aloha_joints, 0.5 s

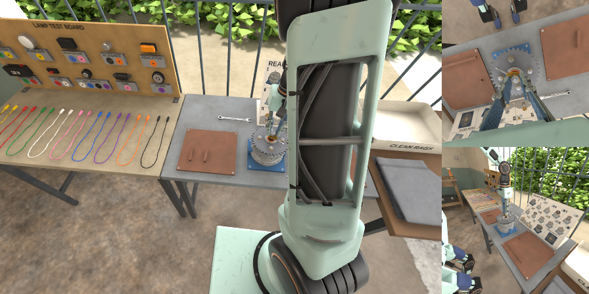R joints -29 28 -36 114 23 46 159, 469 -5 167, 0 0 -100, -1 100 0, 23. Torso joints 417. Base. Camera -8 143 713, 57 6 -82, 11 -99 0
[-0.506, 0.482, -0.631, 1.983, 0.399, 0.796, 2.782, 0.17, 0.417, 0.000, 0.000, 0.000]

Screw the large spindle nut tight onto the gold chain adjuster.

[-0.457, 0.469, -0.566, 1.983, 0.357, 0.785, 2.557, 0.21, 0.417, 0.000, 0.000, 0.000]
